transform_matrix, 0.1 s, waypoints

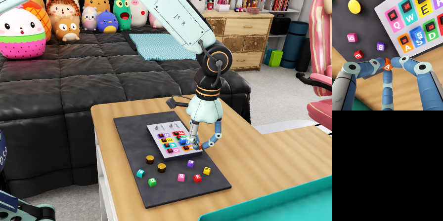R 562 -126 78, -1 0 -100, 85 52 -1, 13, tips 0 -14 145, 13 7 145, -13 8 146. Base. Camera 240 -656 517, 33 81 -49, 94 -34 7
matrix: -0.519 0.855 -0.007 0.562 0.855 0.519 -0.005 -0.126 0.000 -0.009 -1.000 0.078; gripper: 0.013; thumb: 0.000 -0.014 0.145; index: 0.013 0.007 0.145; middle: -0.013 0.008 0.146
base: 0.000 0.000 0.000

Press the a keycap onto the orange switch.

matrix: -0.914 0.406 -0.015 0.551 0.406 0.914 -0.002 -0.091 0.013 -0.008 -1.000 0.074; gripper: 0.000; thumb: 0.000 -0.003 0.140; index: -0.002 0.000 0.137; middle: 0.002 0.001 0.137
